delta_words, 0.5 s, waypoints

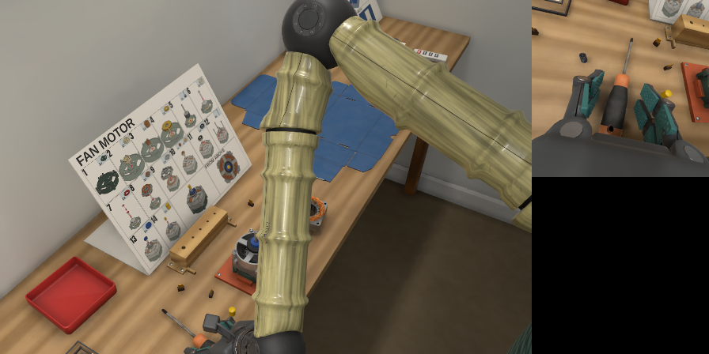R -97 890 505, -51 74 44, 66 0 75, 62. Camera 921, 0 68 74, 100 0 0

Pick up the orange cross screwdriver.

R right 0 tipaway 0 close 39
